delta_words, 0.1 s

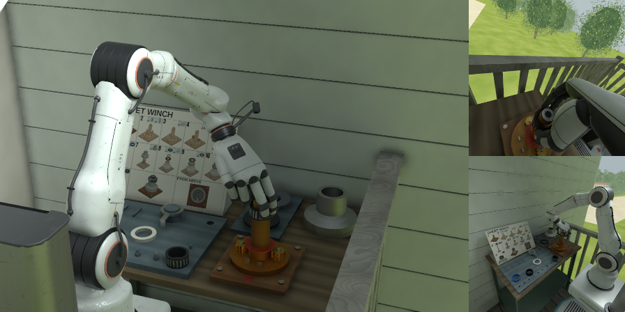R 74 770 1379, 27 96 9, 35 -1 -94, 53, tips 22 27 177, 34 101 178, 8 102 178, -14 60 79, -31 60 72. Base. Camera 952, 0 42 91, 100 -1 0

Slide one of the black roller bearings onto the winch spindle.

R down 6 close 15t501520497i499490498m501490498r500500500l501500500 B500500500
